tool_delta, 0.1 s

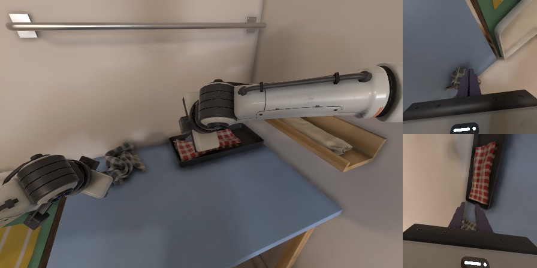R -38 279 456, -25 64 73, 24 77 -59, 30. L -300 390 382, -22 69 69, -91 -40 11, 2. Base. Head 0 32. Camera 427, 0 53 85, 100 0 0

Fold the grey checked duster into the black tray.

L491502490500500500498 B500500500 E500500
